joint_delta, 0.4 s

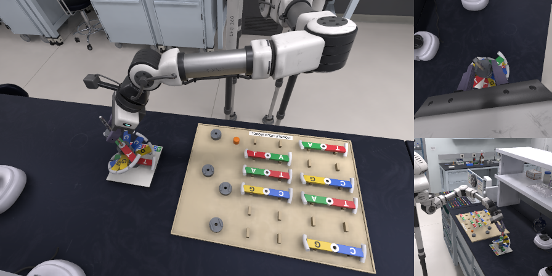R joints -18 102 91 98 88 48 -16, 736 -409 205, 24 -60 -76, -93 -38 1, 38. Torso joints 676. Base. Camera 1009 -79 668, -52 -14 -84, -17 98 -6

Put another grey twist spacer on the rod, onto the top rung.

R503466547511559460475492 B500500500
